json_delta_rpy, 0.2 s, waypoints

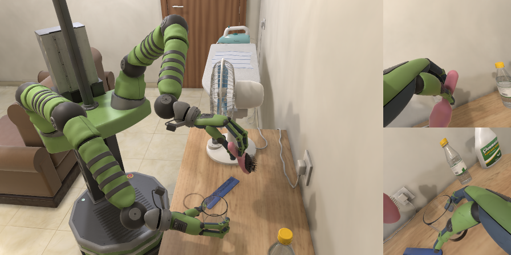R 866 61 944, -8 91 -40, 100 8 0, 83, tips 15 -9 144, 23 89 144, 6 90 144. L 858 151 1133, 59 20 -78, -59 -55 -59, 14, tips 15 -29 147, 24 -57 144, 6 -59 144. Camera 1325 -322 1676, -68 47 -56, 60 80 -6

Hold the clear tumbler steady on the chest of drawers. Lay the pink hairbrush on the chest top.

{"right": {"position": {"x": -0.3, "y": -0.4, "z": -0.3}, "rotation": {"roll": 0.2, "pitch": 0.0, "yaw": 0.4}, "grip": 0.57, "thumb": {"thumb_x": 0.5, "thumb_y": 10.7, "thumb_z": 2.5}, "index": {"index_x": -0.9, "index_y": -11.8, "index_z": -1.0}, "middle": {"middle_x": 0.0, "middle_y": -4.2, "middle_z": -1.1}}, "left": {"position": {"x": -7.8, "y": 27.6, "z": -44.6}, "rotation": {"roll": 13.3, "pitch": 14.3, "yaw": -2.9}, "grip": 0.00, "thumb": {"thumb_x": 2.1, "thumb_y": -22.2, "thumb_z": -2.2}, "index": {"index_x": -2.4, "index_y": 13.9, "index_z": -5.9}, "middle": {"middle_x": -0.3, "middle_y": 9.2, "middle_z": -4.0}}}
